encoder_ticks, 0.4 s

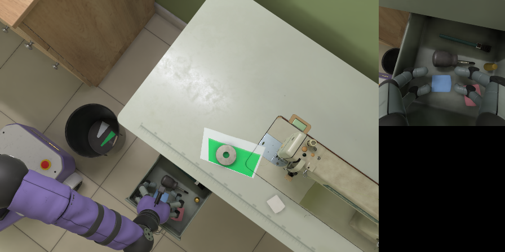R joints 68 76 -20 59 55 58 -32, 307 -589 684, 41 10 -91, 24 -97 0, 45, tips 18 -32 132, 18 30 130, -18 30 130, -18 -30 130. Torso joints 500. Camera 410 -615 1742, 10 8 -99, 59 -81 0
2818,2912,1826,2724,2668,2712,1688,45,18,-32,132,18,30,130,-18,30,130,-18,-30,130,500

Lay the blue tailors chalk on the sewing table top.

2818,2919,1828,2722,2673,2702,1693,48,18,-32,131,18,32,131,-18,32,131,-18,-32,131,500
